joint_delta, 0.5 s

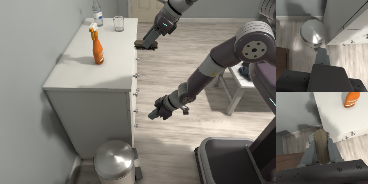R joints -15 37 -15 88 -20 38 -146, 629 -82 1064, 58 -6 -81, -10 -99 -1, 33. L joints -20 62 4 92 18 -13 -12, 596 15 735, 56 -13 -82, -22 -98 0, 0. Torso joints 624. Camera 638 537 1389, 3 -72 -69, -100 -3 -1

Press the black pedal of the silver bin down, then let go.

R447485508513517494471491 L501515510488468483533501
